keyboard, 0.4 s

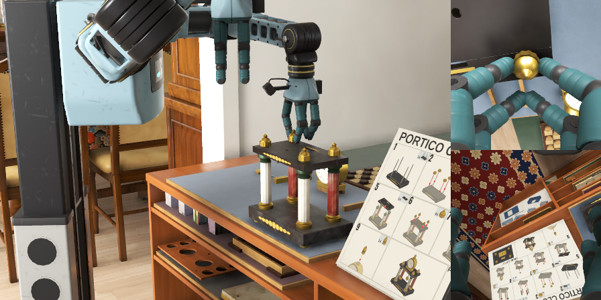R 8 179 1232, 0 100 0, 1 0 100, 112, tips 19 -66 131, 19 66 131, -19 66 131, -19 -66 131. L 163 396 1669, 0 100 0, -33 0 94, 19, tips 18 18 130, 19 -17 130, -19 -6 129, -19 6 129. Base. Camera 603, -1 25 97, 100 2 0

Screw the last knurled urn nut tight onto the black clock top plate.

L> d1 s6 e21 x16 thumb 0 -3 -2 index 0 5 -4 middle 0 4 -3 ring 0 -4 -3
